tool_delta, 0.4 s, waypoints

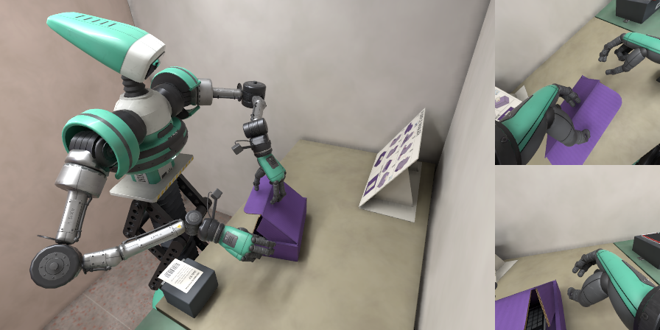R -11 659 576, 70 64 32, 57 -22 -79, 30, tips 15 24 124, 24 70 125, 6 69 125, -10 41 66, -21 39 60. L -1 605 740, -27 96 8, -72 -26 64, 58, tips 15 -11 124, 23 -84 125, 6 -83 125, -10 -41 66, -21 -39 60. Base. Camera 792, -6 55 83, 99 10 0

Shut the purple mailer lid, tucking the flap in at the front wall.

R543545547541479461500t500500500r500500500l500500499 L500500500500500500499t500500500i501501500m500500500r500500500l500500500 B500500500
